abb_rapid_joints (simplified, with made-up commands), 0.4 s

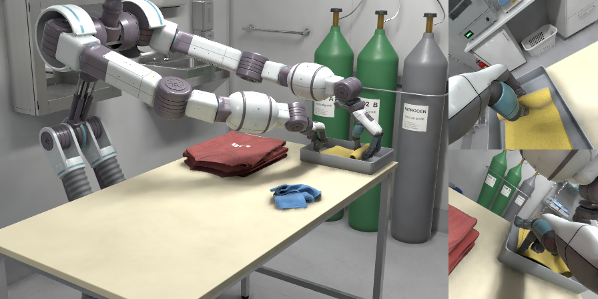R joints 92 -7 -83 44 113 -40 -59, 794 376 39, 3 31 -95, 8 95 31, 0, tips 73 104 113, 24 69 156, 8 54 93. L joints 88 36 -59 48 58 -59 14, 960 441 44, -14 -1 -99, -98 -10 14, 7, tips 18 -38 154, 29 -65 155, 6 -65 156. Torso joints 472. Base. Camera 1875 -1728 764, -56 78 -29, 81 58 0
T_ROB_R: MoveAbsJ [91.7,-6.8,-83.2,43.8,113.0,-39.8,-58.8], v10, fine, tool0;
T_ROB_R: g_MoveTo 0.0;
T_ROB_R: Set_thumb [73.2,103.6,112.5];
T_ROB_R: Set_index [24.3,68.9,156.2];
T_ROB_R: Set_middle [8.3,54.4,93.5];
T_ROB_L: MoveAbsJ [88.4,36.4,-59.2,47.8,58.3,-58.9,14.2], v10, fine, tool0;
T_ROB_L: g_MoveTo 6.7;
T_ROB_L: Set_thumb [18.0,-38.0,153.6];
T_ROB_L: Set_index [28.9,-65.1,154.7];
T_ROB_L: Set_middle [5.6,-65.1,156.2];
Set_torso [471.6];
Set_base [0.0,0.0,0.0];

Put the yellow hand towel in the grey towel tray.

T_ROB_R: MoveAbsJ [91.9,-6.6,-83.3,44.2,112.9,-39.8,-58.4], v10, fine, tool0;
T_ROB_R: Set_thumb [31.8,57.5,101.8];
T_ROB_R: Set_index [25.6,63.7,154.7];
T_ROB_R: Set_middle [8.3,54.4,93.4];
T_ROB_L: MoveAbsJ [88.3,36.5,-59.2,47.9,58.2,-58.8,14.3], v10, fine, tool0;
T_ROB_L: g_MoveTo 46.1;
T_ROB_L: Set_thumb [21.2,-21.3,153.6];
T_ROB_L: Set_index [29.6,-94.7,156.4];
T_ROB_L: Set_middle [5.8,-94.3,155.2];
